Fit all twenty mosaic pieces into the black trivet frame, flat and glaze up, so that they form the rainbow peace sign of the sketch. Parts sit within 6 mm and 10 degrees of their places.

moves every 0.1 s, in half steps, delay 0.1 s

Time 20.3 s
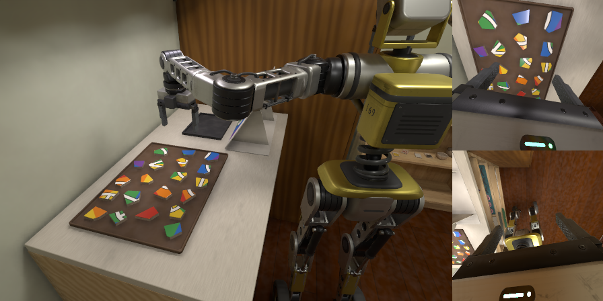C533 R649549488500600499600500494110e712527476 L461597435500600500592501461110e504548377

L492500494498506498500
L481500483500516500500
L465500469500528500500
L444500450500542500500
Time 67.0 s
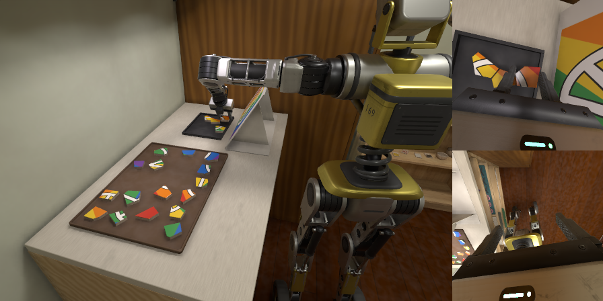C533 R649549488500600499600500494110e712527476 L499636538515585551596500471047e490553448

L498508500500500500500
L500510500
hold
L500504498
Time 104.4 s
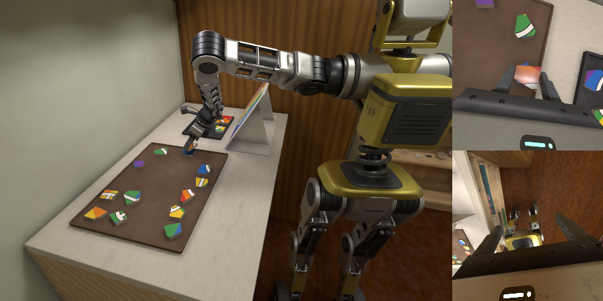C533 R649549488500600499600500494110e712527476 L462633472451585520538501592050e489534413

L529500631502572500500
L531500629500574500500
L531498627500572500500
L526498613500564500500
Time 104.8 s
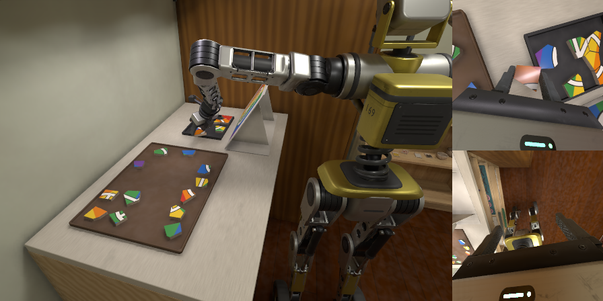C533 R649548488500600499600500494110e712527476 L469633501469585543582500558050e486542423

L522498597500556500500
L521498589500552500500
L521500589500552500500
L521500589500552500500
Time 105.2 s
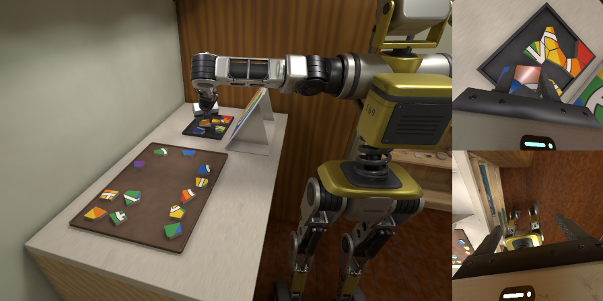C533 R649548488500600499600500494110e712527476 L475633523490585552598500519050e486553433

L523498591502554502500e516572565
L524498597502556502500
L523504591500554502500
L517506573502542502500
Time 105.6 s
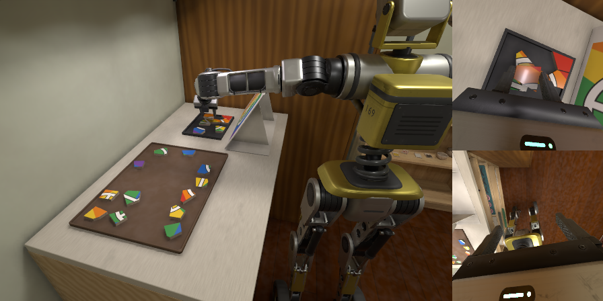C533 R649548488500600499600500494110e712527476 L480633544512585552597500477050e493569451

L512512547500528502500
L505512524500516502500
L502508510
L498504504500502500500
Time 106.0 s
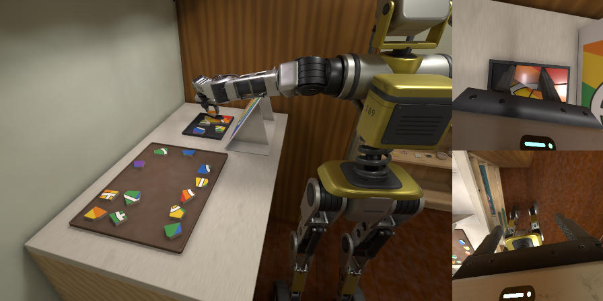C533 R649549488500600499600500494110e712527476 L483635553522585548591500459050e500573462

hold
L500500500
hold
hold
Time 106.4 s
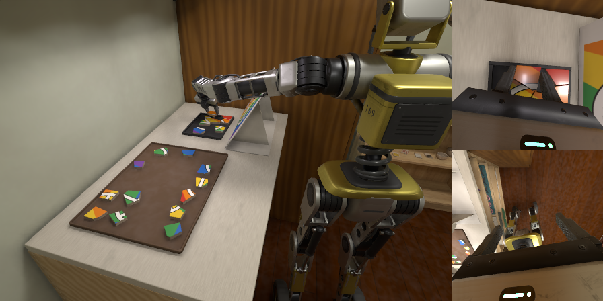C533 R649549488500600499600500494110e712527476 L483635553522585548591500459050e500574463

hold
hold
L500506498
L498512498
L500516500
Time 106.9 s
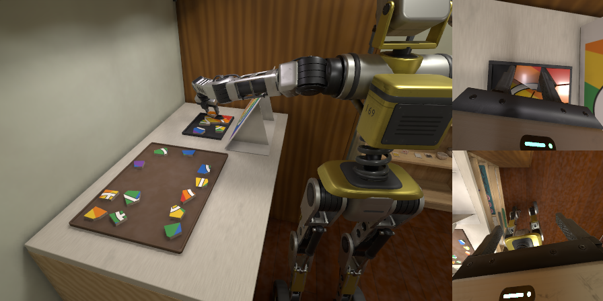C533 R649549488500600499600500494110e712527476 L482637553522585548591500459050e501574463

L500518500
L500512500
L500506500
hold
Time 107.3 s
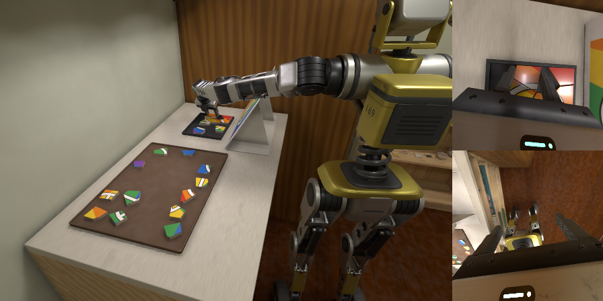C533 R649549488500600499600500494110e712527476 L482640553522585548591500459050e502575464

hold
hold
L500500500500500500514
L500500500500500500506
hold
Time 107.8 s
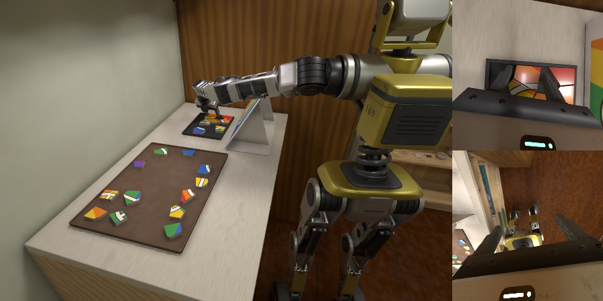C533 R649549488500600499600500494110e712527476 L482640553522585548591500459059e502575464

hold
hold
hold
L500492500
L498484498500498502500
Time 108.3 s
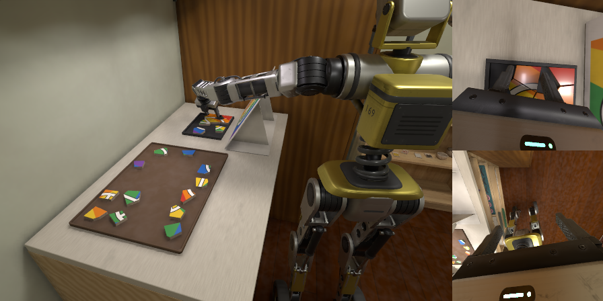C533 R649549488500600499600500494110e712527476 L483639553522585548591500459056e501575464

L497476486496492502500
L495472470494486502500
L492476446494472502500
L491486422492458502500
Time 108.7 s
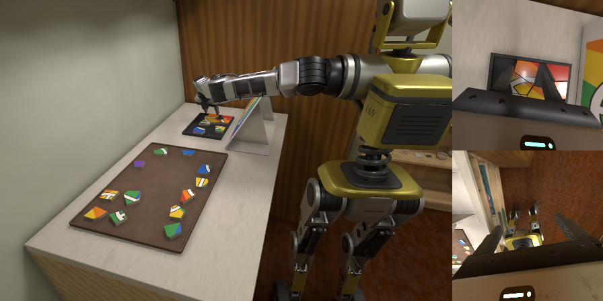C533 R649549488500600499600500494110e712527476 L481634546514587547596500471056e494570453

L488494395490446502500
L489500377488438500500
L489500369488432498500
L489502365488428496500
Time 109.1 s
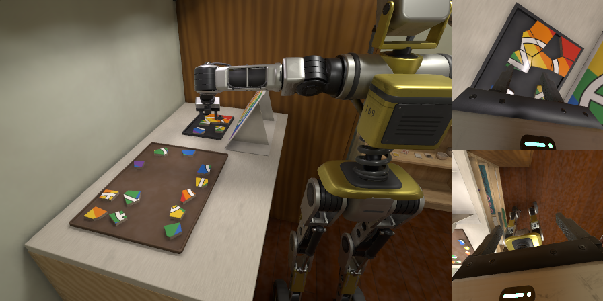C533 R649549488500600499600500494110e712527476 L478633520492591542599501516056e486552433

L487502363486428493500
L487502363486428491500
L487502361486428489500
L487504359486428487500
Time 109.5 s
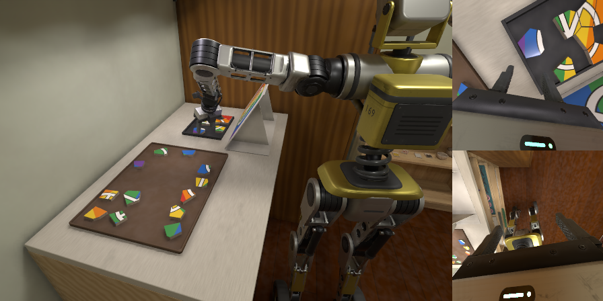C533 R649549488500600499600500494110e712527476 L475633490479595525576500565056e488534421

L487504361488428488500
L487502361491428486500
L487502361493426486500e522456459
L489502363495428486500
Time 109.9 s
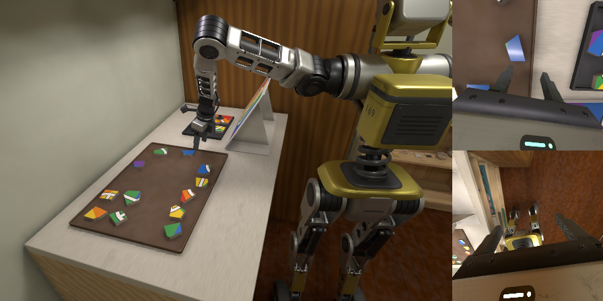C533 R649548488500600499600500494110e712527476 L472634459481598506529500596056e493522413

L491502364499430486500
L489502363499430486500
L489502365501428486500e524488445
L489502367502430488500e527500429
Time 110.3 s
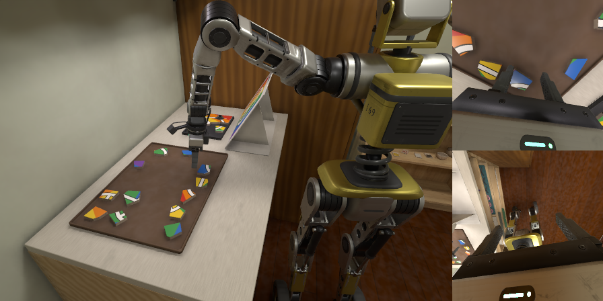C533 R649549488500600499600500494110e712527476 L470634428490600498475499597056e498516402

L491500378504436490500e529508427
L492500392504444492500e529512433
L495506416502456492500e522518447
L496510440502468494500
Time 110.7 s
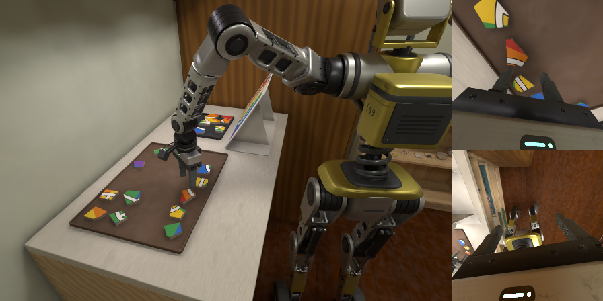C533 R649549488500600499600500494110e712527476 L468635404498600499436499577056e504519387

L497510466502482496500
L499508486500492498500
L498506496500498500500
hold
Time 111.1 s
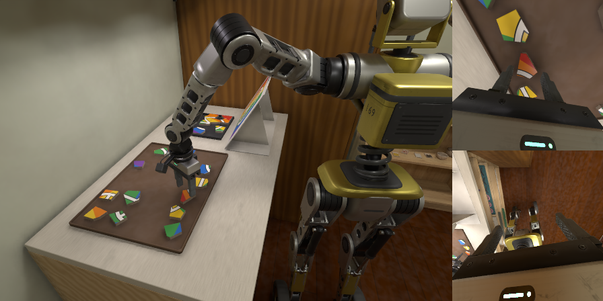C533 R649549488500600499600500494110e712527476 L467637400500600500429500571056e505522384

L500500500
hold
hold
L500506500
L500512502
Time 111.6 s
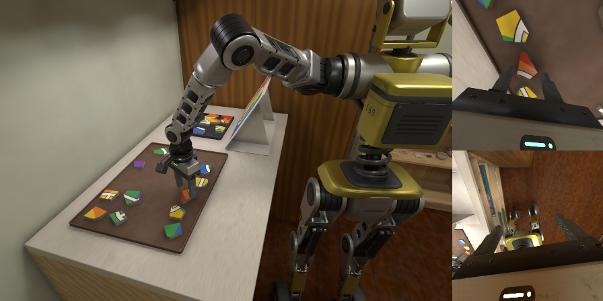C533 R649549488500600499600500494110e712527476 L467637400500600500430500571056e505522384

L500518502
L500518502
L498514500
L500508500
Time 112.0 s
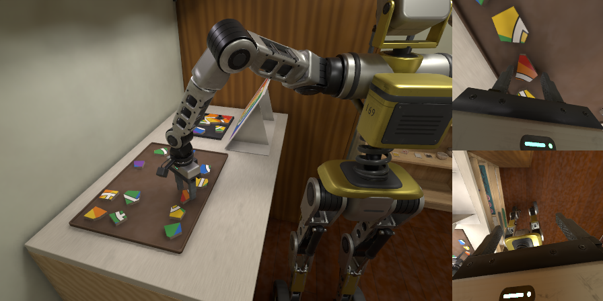C533 R649549488500600499600500494110e712527476 L467641400500600500430500571056e503524385

hold
L500500500
hold
L500500500500500500480
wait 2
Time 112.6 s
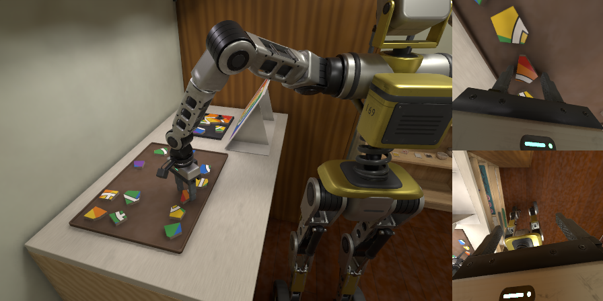C533 R649549488500600499600500494110e712527476 L467641400500600500430500571044e503525386

hold
L500496500
L500486500
L500476500500500500490
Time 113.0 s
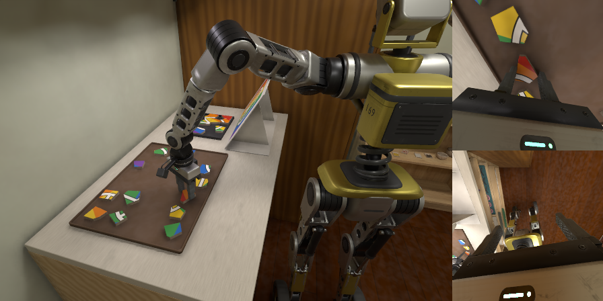C533 R649549488500600499600500494110e712527476 L467640400500600500430500571044e503524385

L500470500
L500476500
hold
L500498500
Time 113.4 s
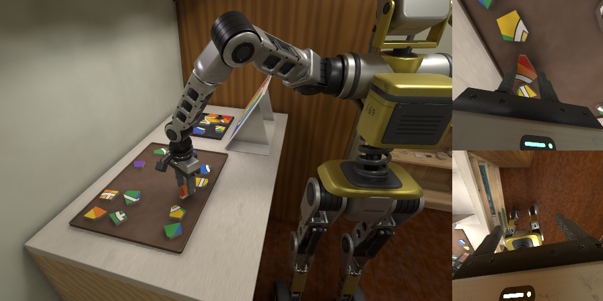C533 R649549488500600499600500494110e712527476 L467635400500600500430500571044e505521385

hold
hold
Le504508488
Le513518470
Le517526463
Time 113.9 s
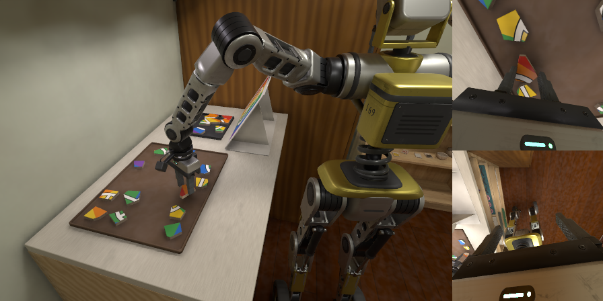C533 R649548488500600499600500494110e712527476 L467635400500600500430500571044e507522382

Le520530461
Le524532459
Le524536461
Le515526475
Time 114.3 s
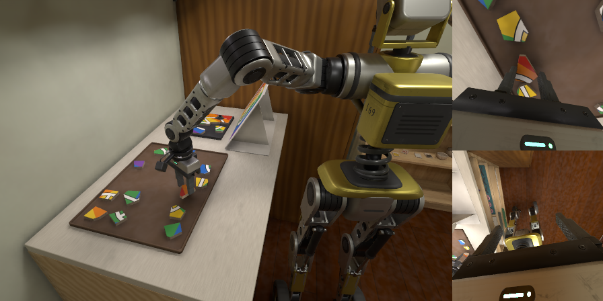C533 R649549488500600499600500494110e712527476 L467635400500600500430500571044e511530373

hold
hold
hold
hold
L500500504500502500500
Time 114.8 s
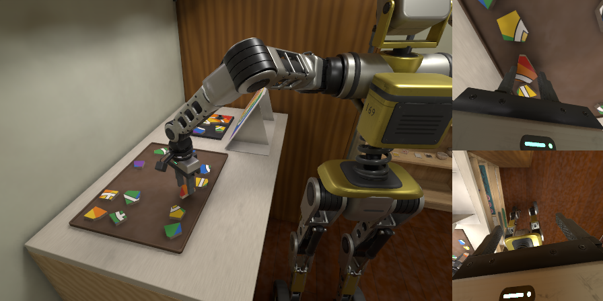C533 R649549488500600499600500494110e712527476 L467635400500600500430500571044e512531372

L502500510500506500500e489490514
L505498526500514500500e481480527
L508498544498524500500e475476537
L511498570498538500500e466478549
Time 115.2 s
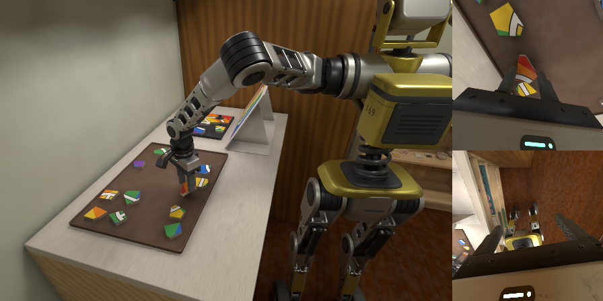C533 R649549488500600499600500494110e712527476 L468635406500600500438500578044e508527377

L514498593500550500500
L518498609502560498500
L521498619502566498500
L521498623500568500500e460520554
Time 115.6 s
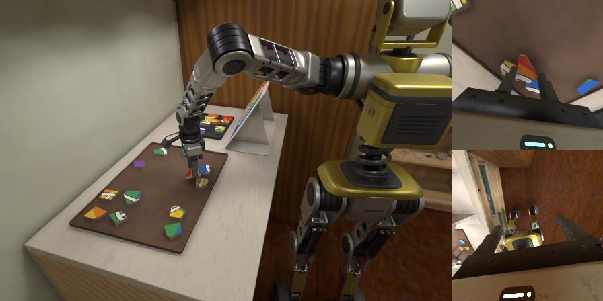C533 R649548488500600499600500494110e712527476 L472635429500600500478500598044e500526389

L521498625500568500500e460528556
L519498625502568500500e462534561
L519498623502566500500e463540567
L519498623500566500500e467542569
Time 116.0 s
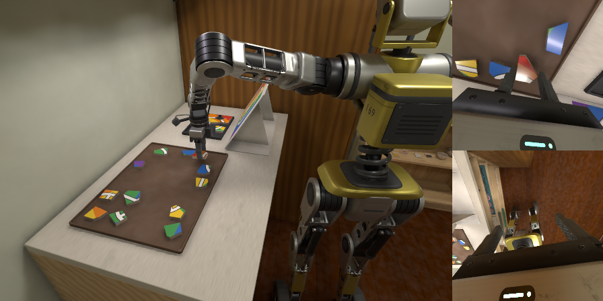C533 R649548488500600499600500494110e712527476 L477634457500600500530500595044e491534402

L521498625500568500500e471548577
L521500625502568502500e477552581
L521500623502568502500
L519498623500568500500
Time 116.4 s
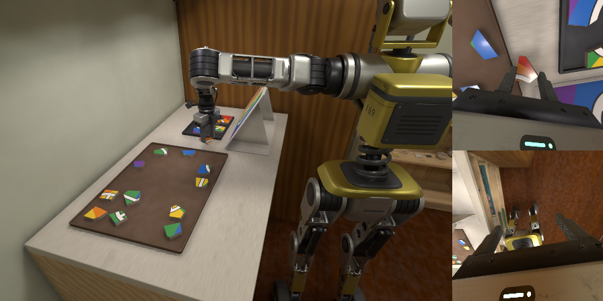C533 R649548488500600499600500494110e712527476 L482634484500600500574500567044e486545421

L519500625500568500500
L521500625502568500500
L521500625502568500500
L519500623502568500500
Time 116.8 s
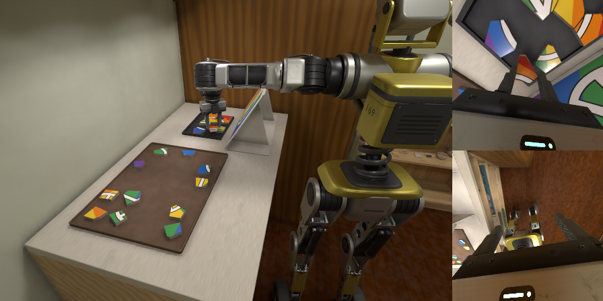C533 R649548488500600499600500494110e712527476 L487634512501600500598499521044e489558443

L519500621502566502500e544534614
L520500613500562502500
L516500603502556502500
L511506578502542502500
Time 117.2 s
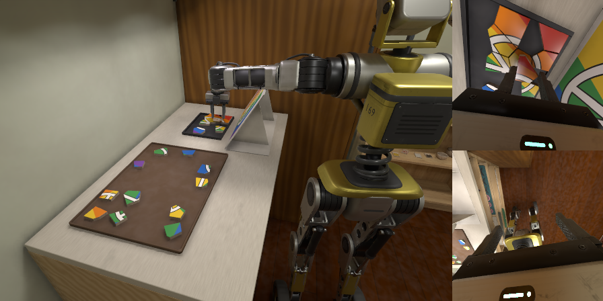C533 R649549488500600499600500494110e712527476 L492634537501600500596499473044e501564467

L506510554502530502500
L501512530502518500500
L499512514500508500500
hold
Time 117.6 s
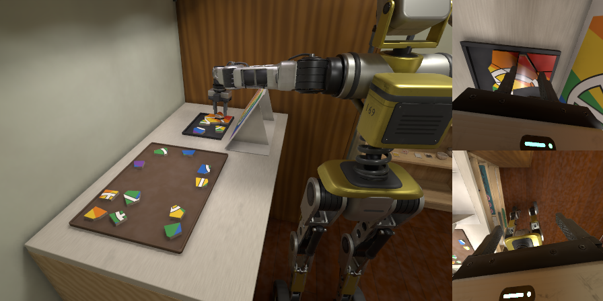C533 R649549488500600499600500494110e712527476 L493636545501600500591499459044e509566477

hold
hold
hold
hold
hold
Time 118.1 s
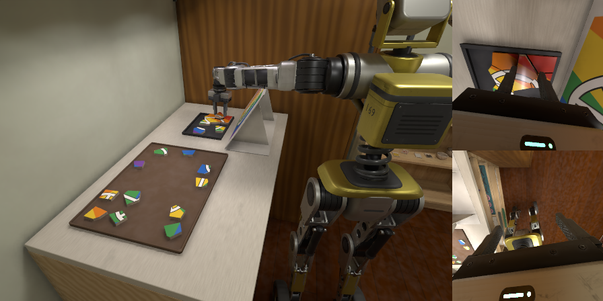C533 R649549488500600499600500494110e712527476 L493637545500600500591500459044e509566477

hold
L500504498
L500510498
L500514498
L500514498
L500508500
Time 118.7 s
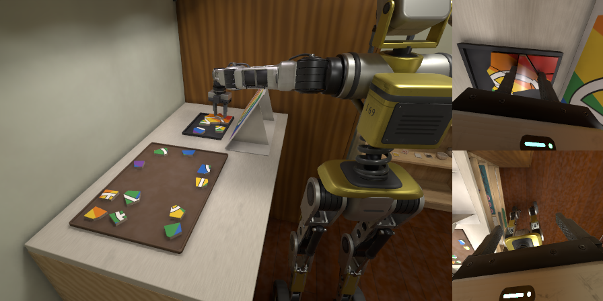C533 R649549488500600499600500494110e712527476 L493639545500600500591500459044e510568477

L500504502
hold
hold
L502500500500502502514
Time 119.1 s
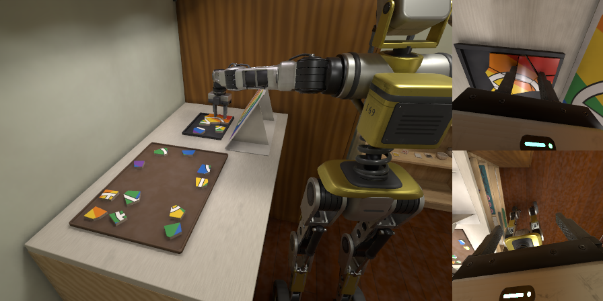C533 R649549488500600499600500494110e712527476 L493640545500600500591500459044e510568477

L500500500500502502506
L500502500500500500500
hold
hold
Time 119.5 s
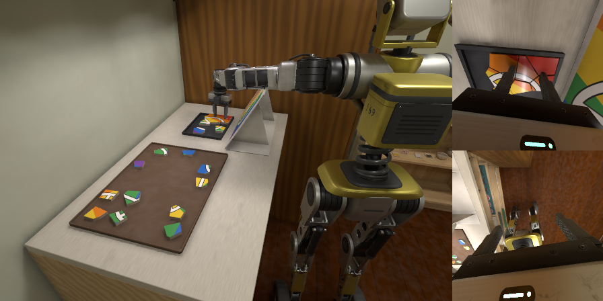C533 R649549488500600499600500494110e712527476 L493640545500600500591500458050e510568477

hold
hold
L498494496
L496486490502496500505
L489476476502488500500
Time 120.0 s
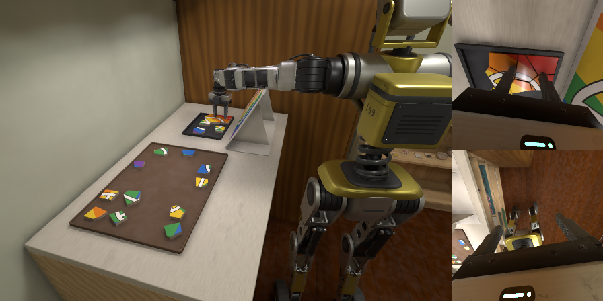C533 R649549488500600499600500494110e712527476 L492638544500600500591501459055e508567475

L482474459502482498500
L471480433504474498500
L461490410504464498500
L452496394504456498500
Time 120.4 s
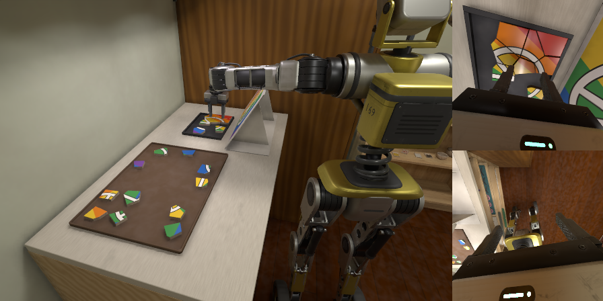C533 R649549488500600499600500494110e712527476 L486634530500600503598501479055e495563459

L448498384506452498500
L447498378506450498500
L447500376506450498500
L447500378506450500500
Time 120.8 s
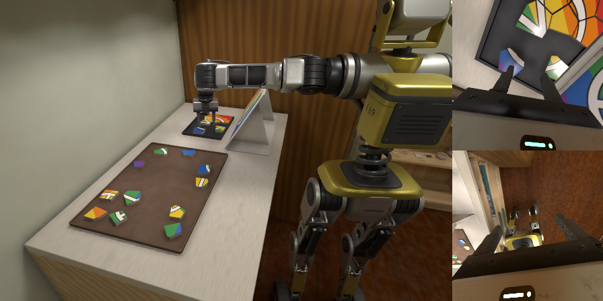C533 R649549488500600499600500494110e712527476 L474634503498600508599500516055e486552433

L447500378506450502504
L447500378506450502500e507448412
L447498378506450502500
L447498378506450502500
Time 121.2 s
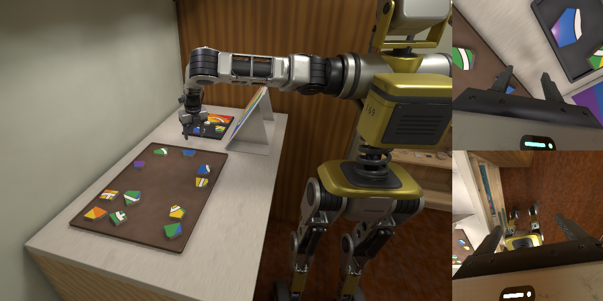C533 R649549488500600499600500494110e712527476 L462634476493599511585500553059e488540414

L445500378506450504500
L445500378506450506500e522468443
L445500378504450506500e522478447
L445500378504450506500e522484453
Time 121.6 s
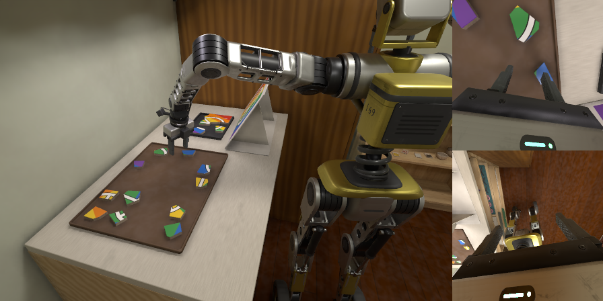C533 R649548488500600499600500494110e712527476 L449634449484598511558500581059e492532401

L445498376504450506500e520488461
L445498376502450506500e517498463
L445500376502450508500
L445500376502450508500
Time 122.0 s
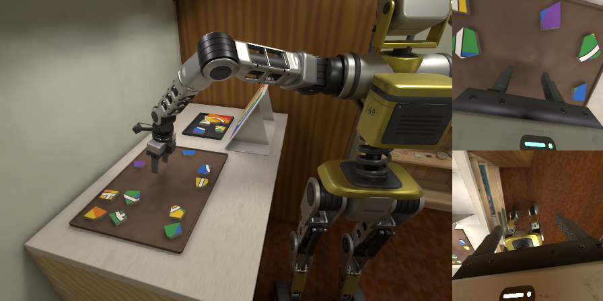C533 R649549488500600499600500494110e712527476 L437634421476597506523499597059e496531392

L445498376500450506500
L447498376500450506500e505528478
L449500378498450506500e503536482
L452500386498454506500
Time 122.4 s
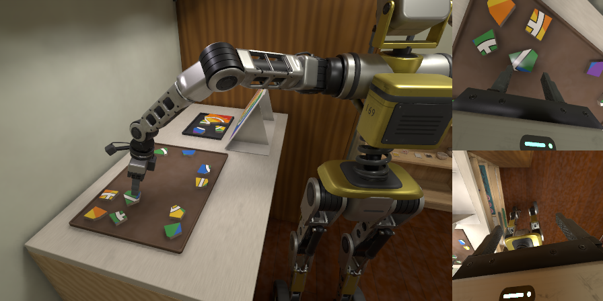C533 R649549488500600499600500494110e712527476 L425634394471596496484499599059e498538387

L456500400498460504500
L467504423498468504500
L476508447498478504500
L485508469498488502500
